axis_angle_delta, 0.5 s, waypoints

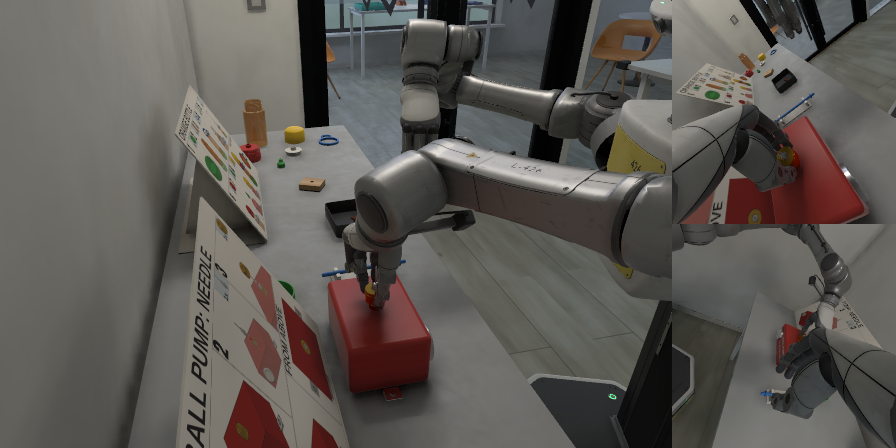R 480 13 203, 0 0 -100, 0 100 0, 30, tips 15 27 134, 26 73 135, 7 74 136, -11 44 71. L 542 281 116, 1 1 -100, -41 91 1, 24, tips 15 -31 134, 26 -71 136, 6 -70 135, -11 -46 60. Base. Camera 490 853 546, 16 -86 -48, -99 -17 -3

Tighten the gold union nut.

right position: 0.0 0.0 0.0; rotation: 0.41 0.06 -0.91 0.5; gripper: 3.1; thumb: 0.0 0.0 0.0; index: 0.0 0.0 0.0; middle: 0.0 0.0 0.0; ring: 0.0 0.0 0.0
left position: 0.0 0.0 0.2; rotation: 0.00 0.02 -1.00 59.5; gripper: 0.9; thumb: 0.1 -1.0 -0.2; index: -0.1 1.0 -0.3; middle: 0.0 0.6 -0.2; ring: 0.0 0.1 0.0
base: 0.0 0.0 0.0
